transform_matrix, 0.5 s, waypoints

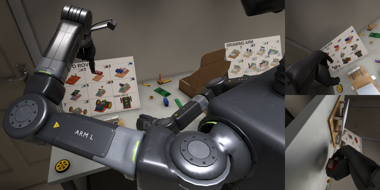R 462 39 31, 65 -50 -58, 61 79 0, 22, tips 15 20 124, 16 70 125, 6 44 63, -10 41 57, -22 40 52. L 568 212 360, 0 2 -100, -96 27 0, 37, tips 15 -11 124, 15 -83 125, 6 -43 74, -10 -40 66, -21 -39 59. Base. Camera -94 386 667, 70 -42 -57, -54 -84 -4
right matrix: -0.456 0.613 0.645 0.462 0.356 0.790 -0.499 0.039 -0.816 0.003 -0.578 0.031; gripper: 0.022; thumb: 0.015 0.020 0.124; index: 0.016 0.070 0.125; middle: 0.006 0.044 0.063; ring: -0.010 0.041 0.057; little: -0.022 0.040 0.052
left matrix: -0.270 -0.963 0.003 0.568 -0.963 0.270 0.021 0.212 -0.021 0.002 -1.000 0.360; gripper: 0.037; thumb: 0.015 -0.011 0.124; index: 0.015 -0.083 0.125; middle: 0.006 -0.043 0.074; ring: -0.010 -0.040 0.066; little: -0.021 -0.039 0.059
base: 0.000 0.000 0.000

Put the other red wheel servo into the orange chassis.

right matrix: -0.494 0.763 0.416 0.446 0.602 0.646 -0.469 -0.031 -0.627 0.019 -0.779 0.115; gripper: 0.007; thumb: 0.016 0.038 0.120; index: 0.018 0.053 0.120; middle: 0.006 0.045 0.062; ring: -0.011 0.042 0.057; little: -0.021 0.041 0.051
left matrix: -0.270 -0.963 0.003 0.568 -0.963 0.270 0.021 0.212 -0.021 0.003 -1.000 0.360; gripper: 0.038; little: -0.021 -0.040 0.059
